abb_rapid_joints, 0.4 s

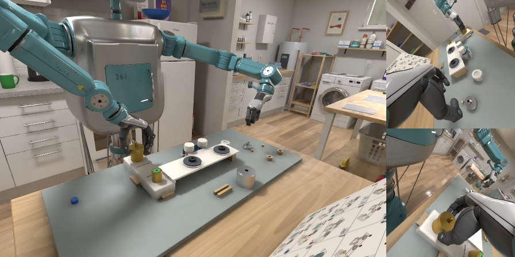R joints 117 38 -146 125 93 -9 -15, 337 -115 94, 0 1 -100, 9 100 1, 53, tips 15 13 124, 24 81 125, 6 81 125. L joints 72 55 -73 72 115 -70 -73, 512 316 122, 0 -2 -100, -18 98 -2, 23, tips 16 -20 107, 17 -73 107, 6 -44 74. Torso joints 373. Base. Camera 898 -439 436, -63 67 -39, 71 70 5
T_ROB_R: MoveAbsJ [116.5,38.2,-145.8,124.9,92.6,-8.9,-14.8], vmax, fine, tool0;
T_ROB_R: g_MoveTo 53.3;
T_ROB_R: Set_thumb [14.6,12.7,124.1];
T_ROB_R: Set_index [23.8,80.7,125.4];
T_ROB_R: Set_middle [6.2,81.3,125.5];
T_ROB_L: MoveAbsJ [72.2,55.0,-72.8,71.7,114.7,-70.2,-72.6], vmax, fine, tool0;
T_ROB_L: g_MoveTo 23.3;
T_ROB_L: Set_thumb [16.0,-20.0,106.5];
T_ROB_L: Set_index [16.5,-72.9,107.3];
T_ROB_L: Set_middle [6.2,-43.8,74.5];
Set_torso [373.3];
Set_base [0.0,0.0,0.0];

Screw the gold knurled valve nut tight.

T_ROB_R: MoveAbsJ [108.3,44.0,-133.3,121.0,111.2,-23.1,-44.1], vmax, fine, tool0;
T_ROB_R: g_MoveTo 53.7;
T_ROB_R: Set_thumb [14.7,12.5,124.1];
T_ROB_R: Set_index [23.8,80.4,125.5];
T_ROB_R: Set_middle [6.2,81.4,125.5];
T_ROB_L: MoveAbsJ [72.4,55.1,-72.8,71.8,114.7,-70.3,-72.4], vmax, fine, tool0;
T_ROB_L: g_MoveTo 23.6;
T_ROB_L: Set_index [16.6,-73.7,107.4];
T_ROB_L: Set_middle [6.2,-43.8,73.7];
Set_torso [371.2];
Set_base [-0.1,0.1,0.0];
